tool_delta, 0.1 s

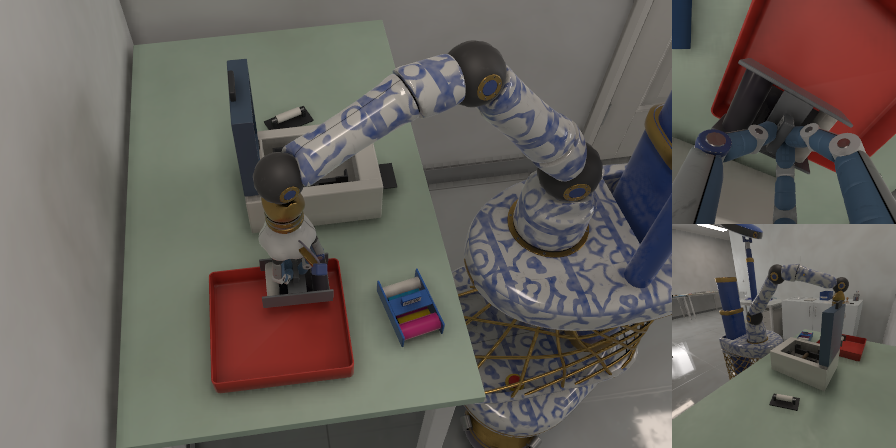R -92 1029 633, 1 100 1, -99 1 -12, 5, tips 0 -15 146, 6 5 143, -6 5 143. Base. Camera 1137, -1 82 58, 100 2 0

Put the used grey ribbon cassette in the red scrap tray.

R499499508500500500498t500521487i489484489m511484489 B500500500
